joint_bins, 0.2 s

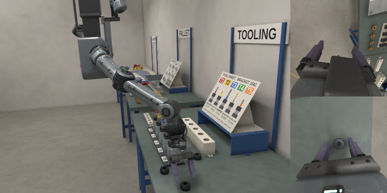R joints 39 68 -56 33 -49 -14 -48, 348 -856 876, 4 -42 -91, -100 -10 0, 61. L joints 45 143 -74 131 -56 16 154, 100 581 1108, 0 0 -100, 91 -41 0, 94. Torso joints 508. Base. Camera 69 -1671 1446, 15 96 -25, 98 -17 -5

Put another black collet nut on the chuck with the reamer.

129 124 127 122 130 129 126 165 128 128 128 128 128 128 128 255 128 128 128 128
